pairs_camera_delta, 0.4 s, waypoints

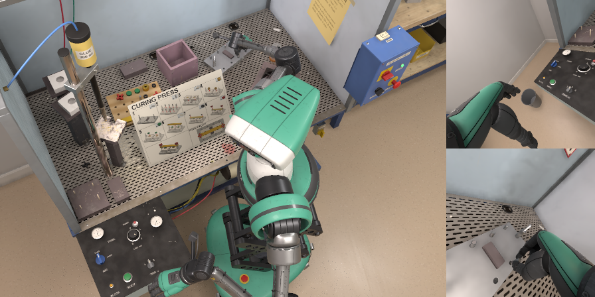R 78 -473 2274, -1 48 88, 37 -81 45, 0, tips 18 35 124, 16 54 125, 7 46 63, -10 43 56, -22 42 51. L -165 436 1487, -4 52 86, 99 -13 12, 96, tips 15 12 123, 21 -106 124, 4 -106 125, -13 -107 122, -28 -104 102. Base. Camera 1758, 4 -52 -86

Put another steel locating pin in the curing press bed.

R: position x=+0 y=+3 z=+7 thumb thumb_x=+0 thumb_y=+12 thumb_z=-4 index index_x=+2 index_y=-12 index_z=-5 middle middle_x=+0 middle_y=+0 middle_z=+0 ring ring_x=+0 ring_y=+0 ring_z=+0 little little_x=+0 little_y=+0 little_z=+0 | L: position x=+0 y=+0 z=+0 | base forward=+0 left=+0 turn_left=+0.0
